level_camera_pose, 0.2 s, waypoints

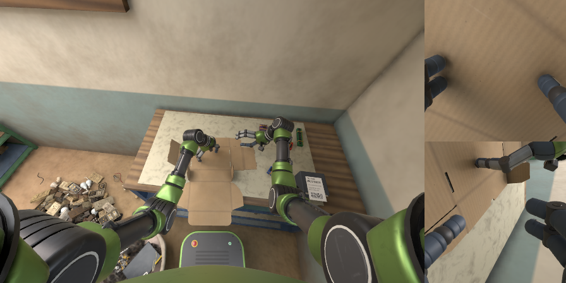R 157 749 511, -89 43 15, -42 -90 8, 60, tips 0 -39 145, 12 38 146, -12 38 146. L -24 831 466, -1 100 1, 89 0 46, 91, tips 0 52 145, 12 -56 146, -12 -56 146. Base. Head 0 56. Camera 1719, 0 83 56, 100 0 0
R539687378411543515458410508060t500500500i500500500m500500500 L494708367499600501589500546091t500500500i500500500m500500500 B500500500 E500500

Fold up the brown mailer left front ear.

R547692390412544516457410508060i500498500 L494711366500600500589500546090t500502500i500503501m500503501 E501500
